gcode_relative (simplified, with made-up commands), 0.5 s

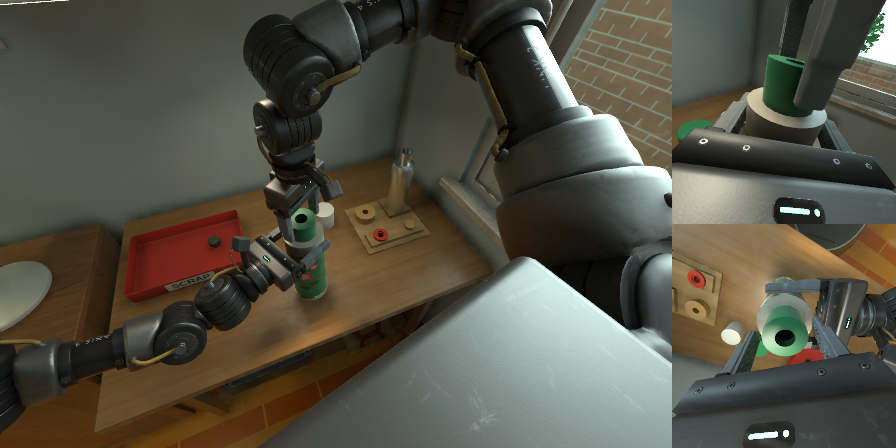R 446 -172 258, 0 0 -100, -45 89 0, 74. L 449 -184 208, 26 -97 2, -97 -26 0, 83. Base. Camera 114 -41 659, 55 -35 -76, -54 -84 0

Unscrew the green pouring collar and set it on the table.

T1 G91 G1 X-1.1 Y0.6 Z-2.1 A0.0 B0.0 C0.0 S34.2
T2 G91 G1 X0.0 Y0.0 Z0.0 A0.0 B0.0 C0.0 S72.6
